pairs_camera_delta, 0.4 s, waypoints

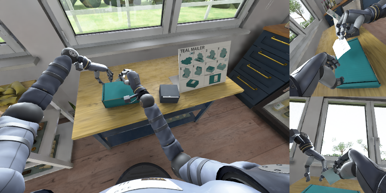R -135 -114 600, -73 -19 66, 6 -97 -22, 0, tips 15 41 124, 24 50 125, 6 53 124, -10 43 56, -22 42 51. L -244 -97 665, 11 70 70, -86 42 -29, 37, tips 15 -21 124, 21 -72 126, 4 -72 125, -12 -73 122, -28 -75 109. Base. Head -6 50. Camera 1333, 0 -64 -77

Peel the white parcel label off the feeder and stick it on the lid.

R: position x=+0 y=+4 z=+7 rotation rx=+0.3 ry=-0.1 rz=+0.1 grip=+1 thumb thumb_x=+1 thumb_y=+5 thumb_z=-2 index index_x=-1 index_y=-5 index_z=-2 middle middle_x=+0 middle_y=-2 middle_z=-1 ring ring_x=+0 ring_y=+0 ring_z=+0 little little_x=+0 little_y=+0 little_z=+0 | L: position x=+2 y=+0 z=+1 grip=+1 thumb thumb_x=+0 thumb_y=+0 thumb_z=+0 index index_x=+0 index_y=+0 index_z=+0 middle middle_x=+0 middle_y=+0 middle_z=+0 ring ring_x=+0 ring_y=+0 ring_z=+0 little little_x=+0 little_y=+0 little_z=+0 | base forward=+0 left=+0 turn_left=+0.0
